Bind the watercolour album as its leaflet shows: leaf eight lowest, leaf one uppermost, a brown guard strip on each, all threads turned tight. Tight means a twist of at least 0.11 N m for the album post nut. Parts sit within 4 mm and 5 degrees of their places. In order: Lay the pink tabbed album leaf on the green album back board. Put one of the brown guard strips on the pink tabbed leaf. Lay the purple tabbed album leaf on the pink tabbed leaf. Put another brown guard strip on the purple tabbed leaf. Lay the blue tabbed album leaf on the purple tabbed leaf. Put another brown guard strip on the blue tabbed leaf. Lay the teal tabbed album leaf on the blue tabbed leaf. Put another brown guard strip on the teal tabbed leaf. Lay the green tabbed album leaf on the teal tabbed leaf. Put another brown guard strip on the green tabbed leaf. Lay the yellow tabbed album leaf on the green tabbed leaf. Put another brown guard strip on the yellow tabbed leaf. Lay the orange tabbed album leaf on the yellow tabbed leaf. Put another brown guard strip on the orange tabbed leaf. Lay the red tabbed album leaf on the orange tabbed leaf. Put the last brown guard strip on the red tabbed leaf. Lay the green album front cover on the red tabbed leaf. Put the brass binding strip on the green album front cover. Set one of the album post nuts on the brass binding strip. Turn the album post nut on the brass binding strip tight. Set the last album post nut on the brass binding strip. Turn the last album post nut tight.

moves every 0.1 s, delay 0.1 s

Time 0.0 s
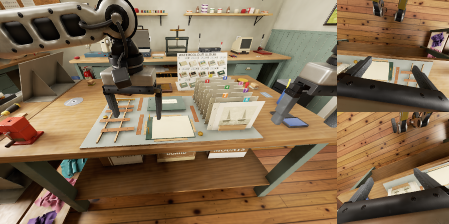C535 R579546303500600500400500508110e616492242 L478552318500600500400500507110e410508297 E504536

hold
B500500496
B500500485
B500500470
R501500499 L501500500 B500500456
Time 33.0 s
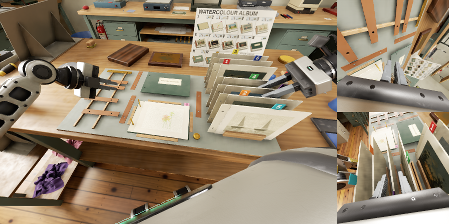C551 R578569325430571510514500599030e625514249 L442580352548573548524436573010e394557259 E480552

L480505507485494510500
L481506503486494510500
L483506500486494511500
L484507498486493511500
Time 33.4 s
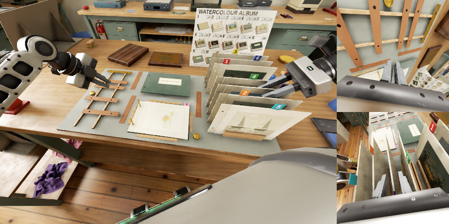C551 R578569325430571510514500599030e625514249 L433582353532589533526458587010e398549267 E480552

L483507498487493511500
L483506498487493511500
L484505498487493511500
L485506498487494510500
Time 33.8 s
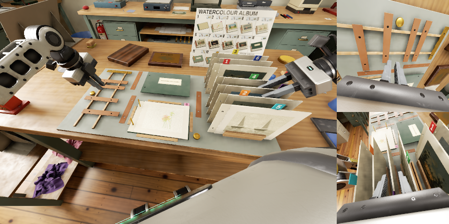C551 R578569325430571510514500599030e625514249 L426585352514598516520481596010e403543274 E480552

L486506498488494509500
L488511498490495508500
L491518498493496506500
L495521499496498504500
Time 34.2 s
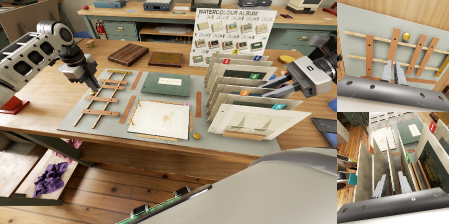C551 R578569325430571510514500599030e624514249 L421589352502600503515497599010e410541279 E480552

L498519500
L500512500
L500505500
hold
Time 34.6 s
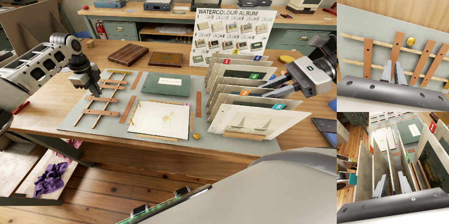C551 R578569325430571510514500599030e625514249 L420596351500600500514500599010e412543279 E480552

hold
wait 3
L500500500500500500524
hold
hold
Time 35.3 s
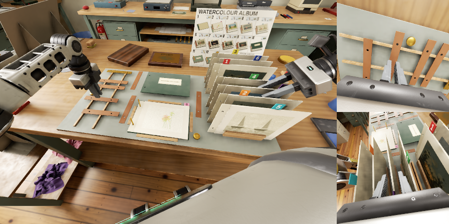C551 R578569325430571510514500599030e625514249 L420596351500600501514499599034e412543279 E480552

hold
L500501500
L500505501
L500510501
L500512501
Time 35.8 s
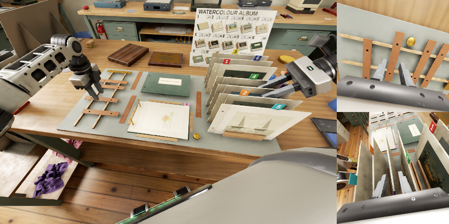C551 R578569325430571510514500599030e625514249 L420597352500600501514500599034e412544280 E480552

L500511500
L500509500
L500507500
L500504500
